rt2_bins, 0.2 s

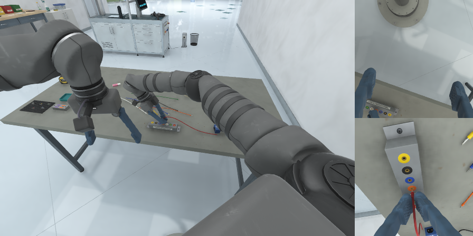R 606 -254 57, -32 -39 -86, 77 -64 0, 3. L 416 -11 268, 0 0 -100, 46 89 0, 124. Camera 91 -41 611, 62 -36 -69, -50 -87 0

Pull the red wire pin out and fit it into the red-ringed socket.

0 128 128 134 128 128 128 255 128 128 128 128 128 128 0
